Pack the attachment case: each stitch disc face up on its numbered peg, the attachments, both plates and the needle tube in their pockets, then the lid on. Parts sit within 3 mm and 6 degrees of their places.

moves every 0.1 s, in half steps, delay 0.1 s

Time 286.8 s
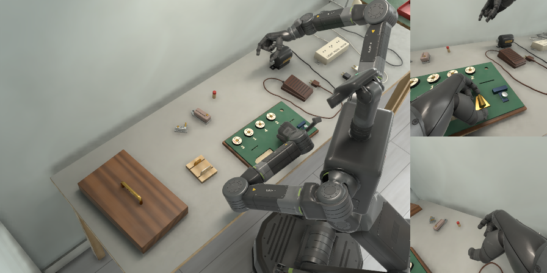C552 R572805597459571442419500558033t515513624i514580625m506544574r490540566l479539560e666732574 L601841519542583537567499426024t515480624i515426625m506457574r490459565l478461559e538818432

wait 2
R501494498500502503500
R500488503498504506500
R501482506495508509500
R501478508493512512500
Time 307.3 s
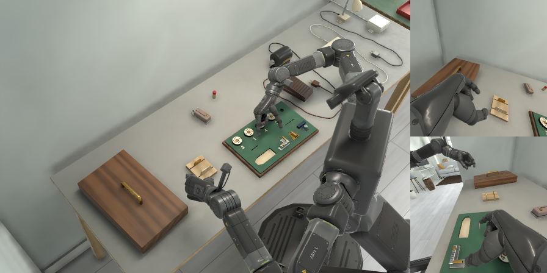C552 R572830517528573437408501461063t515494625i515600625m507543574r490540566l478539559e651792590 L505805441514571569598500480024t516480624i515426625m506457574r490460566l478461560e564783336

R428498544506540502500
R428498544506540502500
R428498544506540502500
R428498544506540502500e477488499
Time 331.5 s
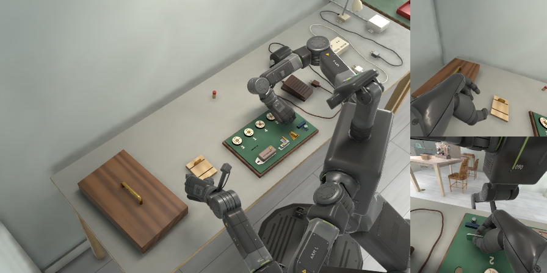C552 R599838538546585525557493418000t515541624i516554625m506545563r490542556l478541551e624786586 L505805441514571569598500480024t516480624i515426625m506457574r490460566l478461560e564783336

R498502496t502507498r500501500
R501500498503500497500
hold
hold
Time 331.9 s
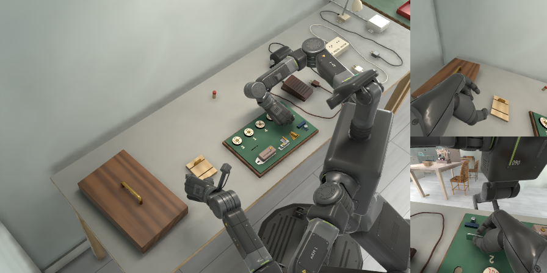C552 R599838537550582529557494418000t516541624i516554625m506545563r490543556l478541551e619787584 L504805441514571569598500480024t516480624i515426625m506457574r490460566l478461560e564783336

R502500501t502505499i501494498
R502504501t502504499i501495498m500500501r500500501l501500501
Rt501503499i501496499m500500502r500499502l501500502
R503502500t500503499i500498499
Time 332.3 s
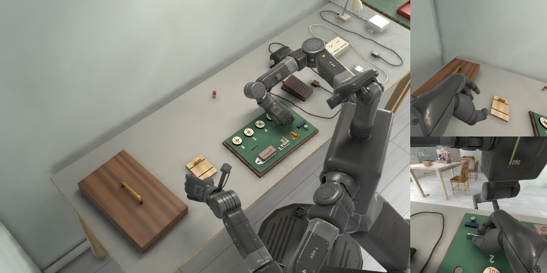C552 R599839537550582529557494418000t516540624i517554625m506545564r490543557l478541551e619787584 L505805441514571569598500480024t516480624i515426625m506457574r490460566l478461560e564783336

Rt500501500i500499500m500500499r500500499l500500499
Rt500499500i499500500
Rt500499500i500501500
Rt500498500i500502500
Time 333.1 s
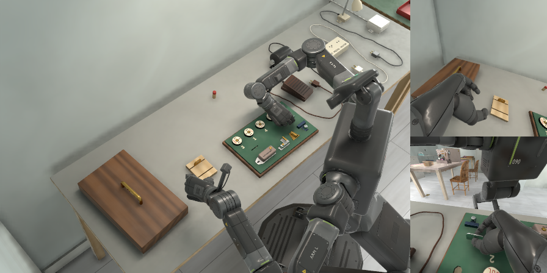C552 R599839537550582529557494418002t516535624i516559625m506545564r490542557l478541551e619788584 L505805441514571569598500480024t516480624i515426625m506457574r490460566l478461560e564783336

Rm500499507r500499504l500499503
Rl500500502
Rm500501504r500500502l501500502
Rm500500502
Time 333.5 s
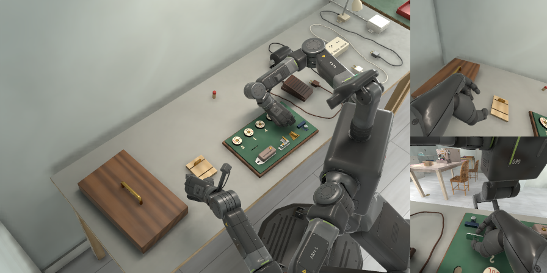C552 R599839537550582529557494418007t515531624i515563625m506543571r490541561l478539555e619788584 L505805441514571569598500480024t516480624i515426625m506457574r490460566l478461560e564783336

Rm500500502r500500502l500500502
Rr500500502l500500502
Rr500500502
Rr500500502l500500502
hold
R503490500r500499501 L502492504t499495500i500505500
R503474500 L498482512499504502500t499490500i500510500
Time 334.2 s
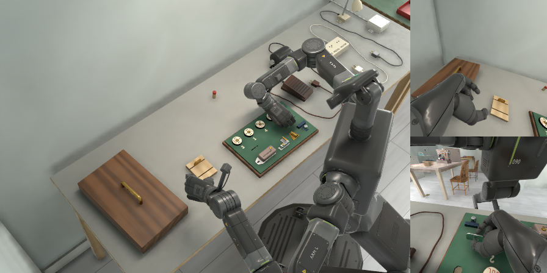C552 R599839537550582529557494418007t515531624i515563625m506543574r490541565l478539559e619788584 L505805441514571569598500480024t516480624i515426625m506457574r490460566l478461560e564783336

R502452501 L494478523497512500500t500496500i501503500
R500430503500502500500e505466504 L488482540494520501500t501488497i502512497m500499498r500499498l501500498
R498410506500508500500e511456506 L485492553493526502500t500498500i500503500m500499501r500500501l501500500
R495394512501516498500e521450509 L481494564492532504500t500498501r500500501
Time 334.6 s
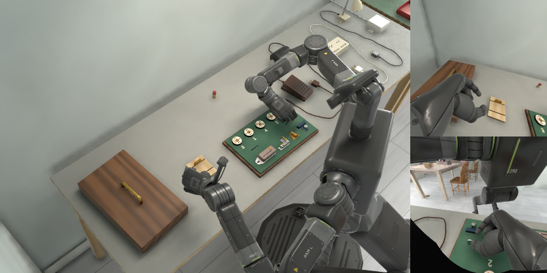C552 R599828538550582528556494418007t515531624i515563625m506543574r490540566l478539560e620784585 L503802446520573566595500470008t515469623i516437624m507456573r490460565l479461559e558787341

R494394521501524498500e528452510 L480496572492536504500t500504501i499496501
R490406528501534498500 L478498575491536505500t501490497i501510497m500500499r500500498l500500499
R488428534503540497500 L480506574491536505500t500499500i500501500m499500500r499500500l500501500
R488450534501542496500 L480518574492536506500t500495499i500503499m500500499r500500499
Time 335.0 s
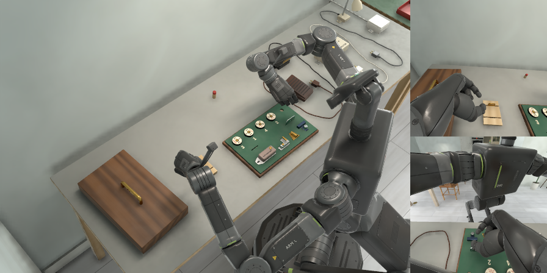C552 R597808542555581519540495408007t515531624i515563625m506543574r490540566l478539560e625774587 L499802460534577554585500447003t516466623i516440624m507456574r490460565l479461559e543795357

R488466534503540497500 L481540570492534506500t501490497i502508497m500500497r500499498l500500498
R486478533501540498500 L482566560494528508500t499503501i499497501m500500501r500500501l500499500
R486486533501540498500 L488582547496522505500t500501500i500499501m500501501r500500501
R489492532501540498500 L492586529497514503500t499509503i498493503m500500502r500500502l500500502e497532529
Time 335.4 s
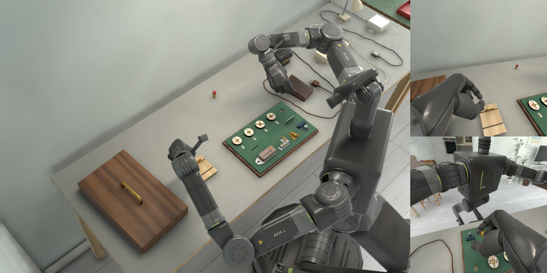C552 R594802548560580503512495401007t515531624i515563625m506543574r490540566l478539560e632772589 L495812473542581541571500429000t515464623i516441624m506456573r490460565l479461559e534800374

R489496532503542497500 L496578515499508502500t500505501e503526513
R489496532501542496500 L499564504500504503500
R487498531500540497500 L502546501i500499500
R487498531501540498500e530498504 L502530501
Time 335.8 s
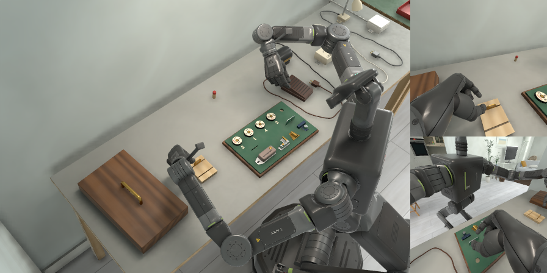C552 R591801554560579485482495402007t515531624i515563625m506543574r490540566l478539560e639773590 L494828477543582538566500425008t515470624i515437626m506456574r490460566l479461560e534806378

R489500532501540498500e533498504 L502516501
R489498532501540498500e532498503
R490498531500540497500 L501500498
R490496531500540497500
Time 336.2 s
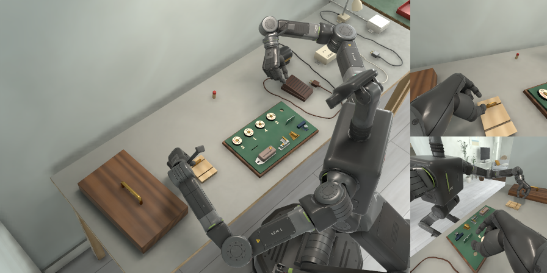C552 R588801561555578469455496411007t515531624i515563625m506543574r490540566l478539560e645773591 L494831477543582538566500425008t515470624i515437625m506456574r490460566l479461560e535809378

R490500531500540497500
R489498532501542498500
R490498531498542499500
R490498531498542499500
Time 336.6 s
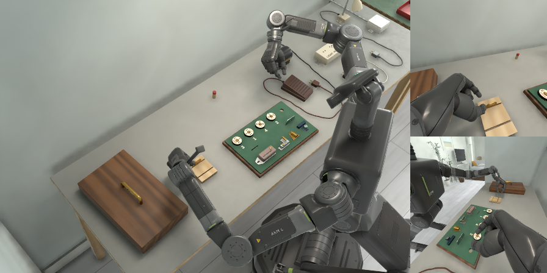C552 R586801567545577454431497428007t515531624i515563625m506543574r490540566l478539560e652774591 L494831477543582538567500425008t515470624i515437625m506456574r490460566l479461560e535808378

R490498531498540499500
R492498529500540497500
R492498529500540497500
R492498529498540499500
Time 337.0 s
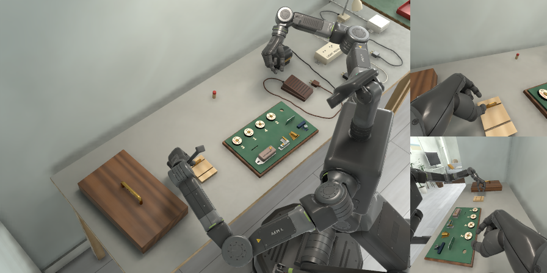C552 R583801573531575442413498451007t515531624i515563625m506543574r490540566l478539560e659776591 L494831477543582538567500425008t515470624i515437625m506456574r490460566l479461560e535808378

R490498528498540499500
R490498528498542499500
R492498529498542499500
R493498528498540499500
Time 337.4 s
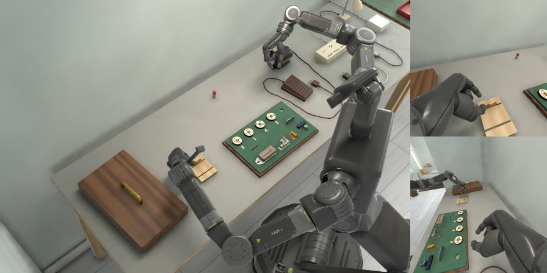C552 R580801579514574434403498478007t515531624i515563625m506543574r490540566l478539560e666777589 L494831477543582538567500425008t515470624i515437625m506456574r490460566l479461560e535808378

R491496526498540499500
R491496526499542502500
R493498528499542502500
R493498528498540499500
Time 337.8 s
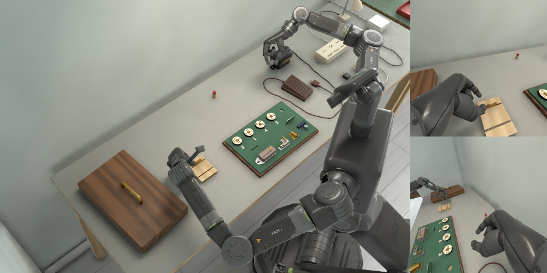C552 R578801585497573432400499503007t515531624i515563625m506543574r490540566l478539560e674778588 L494831477543582538567500425008t515470624i515437625m506456574r490460566l479461560e535808378

R491498526498540499500
R490498525497542500500
R493498525497540500500
R492496522497538500500
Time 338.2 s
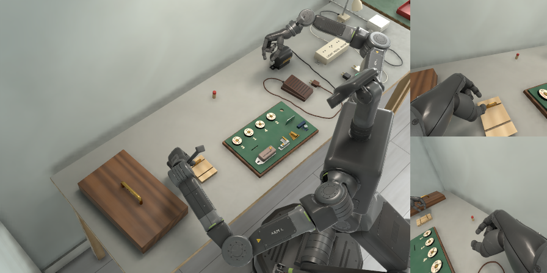C552 R575801591475572435406499535007t515531624i515563625m506543574r490540566l478539560e680779586 L494831477543582538567500425008t515470624i515437625m506456574r490460566l479461560e535808378

R492500519499532502500
R494506513499526502500
R497512510500520500500e511508496
R498516506500514500500e508508496
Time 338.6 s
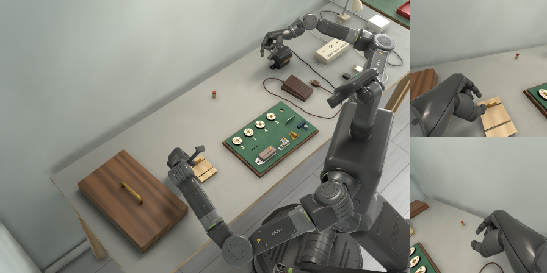C552 R573802596462571440416500554007t515531624i515563625m506543574r490540566l478539560e684779584 L494831477543582538567500425008t515470624i515437625m506456574r490460566l479461560e535808378

R500514503500508500500e504506498
L500494497500500500500
R501500498
hold
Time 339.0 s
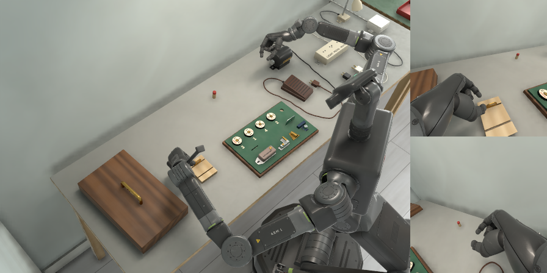C552 R573805597459571442418500558007t515531624i515563625m506543574r490540566l478539560e685781583 L494831477543582538567500425008t515470624i515437625m506456574r490460566l479461560e534809378

R500498497
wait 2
R501496496 L501498496
R499496494
L501498496
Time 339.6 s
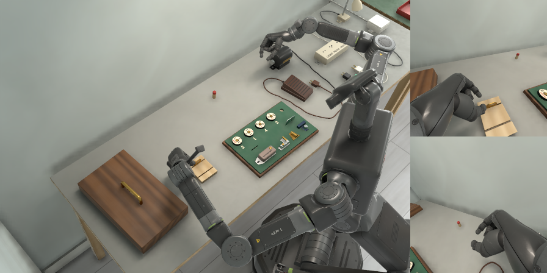C552 R572805597459571442418500558007t515531624i515563625m506543574r490540566l478539560e685781583 L494831477543582538566500425008t515470624i515437625m506456574r490460566l479461560e534809378

hold
hold
L507504504
L515512507
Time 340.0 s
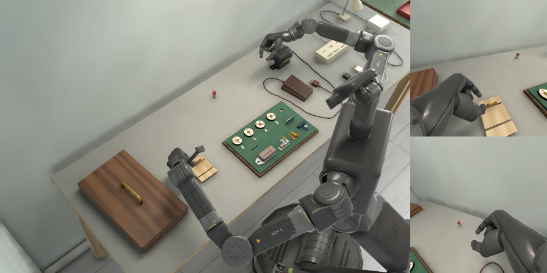C552 R572805597459571442418500558007t515531624i515563625m506543574r490540566l478539560e685781583 L494831477543582538567500425008t515470624i515437625m506456574r490460566l479461560e534809378

L521522512500502500500
L523528513t500498500i500502500
L520532514i500503499l500500499
L514530509t500494498i501507498m500500497r500500497l500500497
